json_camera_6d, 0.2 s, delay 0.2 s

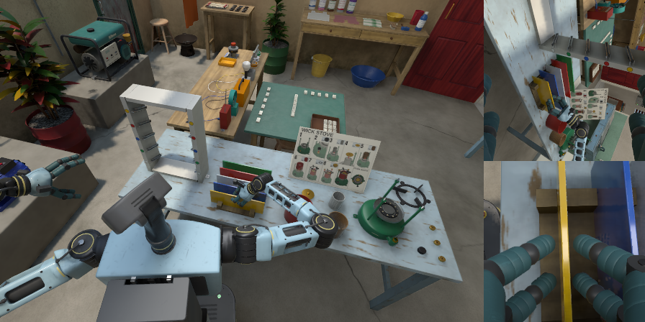R -24 182 1192, -52 43 74, 28 -73 62, 13, tips 19 -15 131, 19 15 131, -19 15 131, -19 -15 131. L -563 54 823, 48 -12 87, 28 -92 -28, 112, tips 19 66 131, 19 -66 131, -19 -66 131, -19 66 131. Base. Camera 1098, 3 -68 -73
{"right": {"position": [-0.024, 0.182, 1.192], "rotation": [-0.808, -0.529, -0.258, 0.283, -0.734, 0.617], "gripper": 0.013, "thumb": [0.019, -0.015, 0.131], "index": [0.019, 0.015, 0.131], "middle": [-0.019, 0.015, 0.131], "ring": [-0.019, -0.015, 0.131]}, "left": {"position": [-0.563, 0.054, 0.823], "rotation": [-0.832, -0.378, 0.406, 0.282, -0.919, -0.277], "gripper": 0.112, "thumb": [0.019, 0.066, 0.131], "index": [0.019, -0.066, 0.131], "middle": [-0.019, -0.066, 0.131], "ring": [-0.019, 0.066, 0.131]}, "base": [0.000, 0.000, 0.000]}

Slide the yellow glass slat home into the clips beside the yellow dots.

{"right": {"position": [-0.024, 0.182, 1.192], "rotation": [-0.808, -0.529, -0.259, 0.283, -0.735, 0.616], "gripper": 0.000, "thumb": [0.019, -0.004, 0.131], "index": [0.019, 0.006, 0.131], "middle": [-0.019, 0.006, 0.131], "ring": [-0.019, -0.006, 0.131]}, "left": {"position": [-0.563, 0.055, 0.823], "rotation": [-0.832, -0.378, 0.407, 0.282, -0.919, -0.277], "gripper": 0.112, "thumb": [0.019, 0.066, 0.131], "index": [0.019, -0.066, 0.131], "middle": [-0.019, -0.066, 0.131], "ring": [-0.019, 0.066, 0.131]}, "base": [0.000, 0.000, 0.000]}
